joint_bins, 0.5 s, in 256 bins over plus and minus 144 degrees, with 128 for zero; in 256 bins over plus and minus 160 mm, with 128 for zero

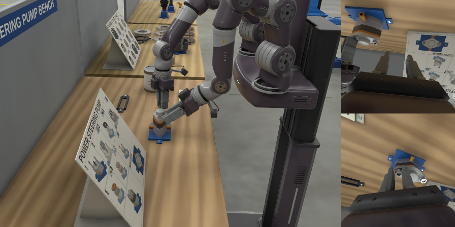R joints -34 39 27 73 1 40 3, 445 74 107, 0 1 -100, -51 86 1, 22. L joints 25 9 51 123 -34 -51 -1, 414 247 148, 75 -13 -65, 17 99 0, 45. Torso joints 869. Base. Camera 394 1339 729, 1 -89 -46, -100 -3 2

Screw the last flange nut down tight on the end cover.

129 128 128 128 128 128 77 60 128 128 128 128 128 128 128 123 128 128 128 128
